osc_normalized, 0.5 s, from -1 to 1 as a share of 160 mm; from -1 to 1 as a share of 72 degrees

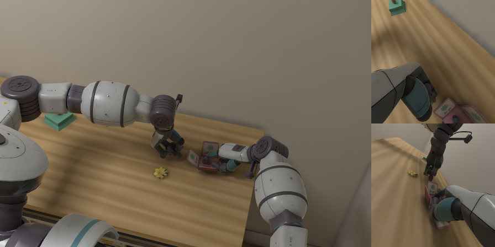R 756 -364 821, 7 14 -99, 39 91 16, 0, tips 44 96 117, 41 136 149, 7 49 80. L 746 -190 853, 10 -60 -80, -6 -80 59, 0, tips 30 -55 100, 26 -60 154, 8 -54 93. Base. Camera -297 -539 2055, 69 22 -69, 32 -95 3

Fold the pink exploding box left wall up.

[0.029, -0.123, 0.098, 0.000, 0.000, 0.000, 1.00, 0.000, 0.000, 0.000, -0.006, 0.013, -0.002, 0.000, 0.000, 0.000, 0.000, 0.000, 0.000, 0.000, 0.000, 0.000, 1.00, 0.000, 0.000, 0.000, 0.000, 0.000, 0.000, 0.000, 0.000, 0.000, 0.000, 0.000, 0.000]
